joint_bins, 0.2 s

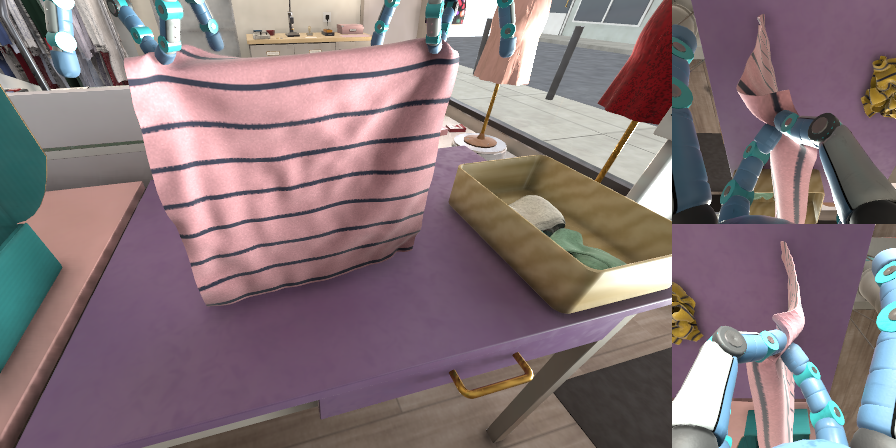R joints 91 55 -82 85 102 -86 -88, 517 -242 1154, -1 0 -100, -72 70 1, 0, tips 0 -6 120, 75 0 122, 0 6 120, -75 0 122. L joints 95 29 -77 72 98 -89 -73, 518 63 1157, 1 0 -100, 70 71 1, 0, tips 0 0 122, 75 0 122, 0 -12 121, -75 0 122. Torso joints 591. Base. Head -15 38. Camera 160 -22 1198, 76 -20 -62, -26 -97 0

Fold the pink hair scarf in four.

132 119 127 105 131 123 116 0 128 128 128 128 128 128 128 128 128 128 128 128 131 120 129 103 129 124 112 0 128 128 128 128 128 128 128 128 128 128 128 128 128 128 128 128 128 128
